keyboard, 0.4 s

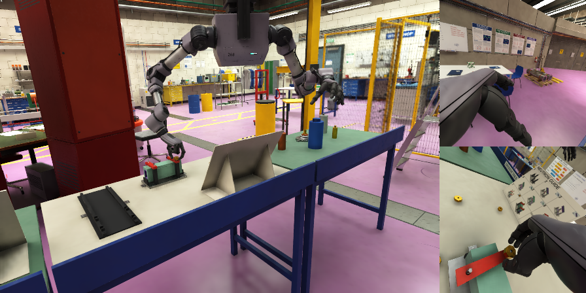R -255 440 1342, -1 100 -2, 97 0 -22, 34, tips 15 22 124, 23 71 125, 5 71 125, -11 40 66, -27 38 59. L 436 142 1128, -58 66 -48, -44 24 87, 96, tips 15 12 123, 26 -105 124, 5 -106 125, -16 -106 122, -40 -102 103. Base. Camera 569, -1 28 96, 100 4 0

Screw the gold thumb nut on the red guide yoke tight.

R> q44
